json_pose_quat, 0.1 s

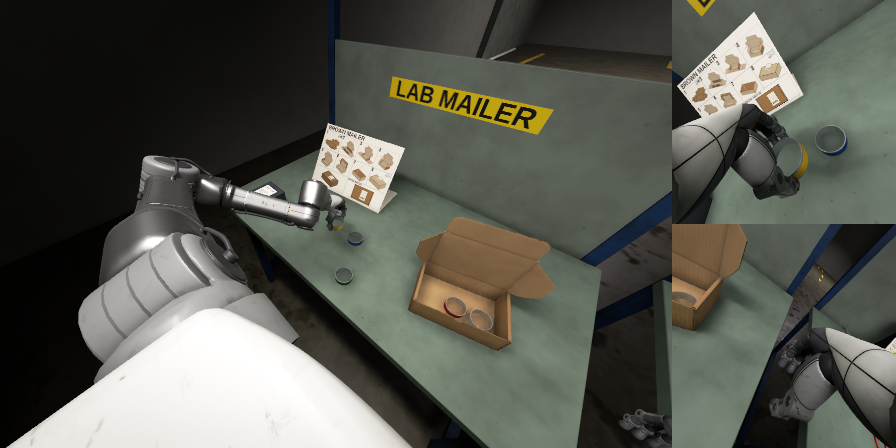R 487 -348 978, 0 0 -100, 100 -9 0, 50, tips 13 18 134, 25 84 136, 7 84 135, -11 84 131. L 555 475 952, 1 1 -100, -97 -25 -1, 54, tips 13 -15 134, 26 -86 136, 6 -85 135, -11 -79 131. Base. Camera 113 56 1566, 51 48 -72, 69 -73 0
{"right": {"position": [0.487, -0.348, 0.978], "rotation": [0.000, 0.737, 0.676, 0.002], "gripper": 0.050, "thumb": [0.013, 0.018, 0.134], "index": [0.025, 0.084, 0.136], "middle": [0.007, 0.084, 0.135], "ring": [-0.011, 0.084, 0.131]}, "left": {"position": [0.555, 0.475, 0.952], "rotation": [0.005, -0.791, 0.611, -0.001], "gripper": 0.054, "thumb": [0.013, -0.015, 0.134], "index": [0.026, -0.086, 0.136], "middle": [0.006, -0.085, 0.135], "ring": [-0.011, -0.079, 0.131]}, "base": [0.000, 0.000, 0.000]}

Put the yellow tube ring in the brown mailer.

{"right": {"index": [0.025, 0.083, 0.135]}, "left": {"position": [0.532, 0.427, 0.962], "rotation": [-0.001, -0.772, 0.635, 0.000], "gripper": 0.040, "thumb": [0.014, -0.036, 0.131], "index": [0.024, -0.071, 0.134], "middle": [0.006, -0.079, 0.134]}}
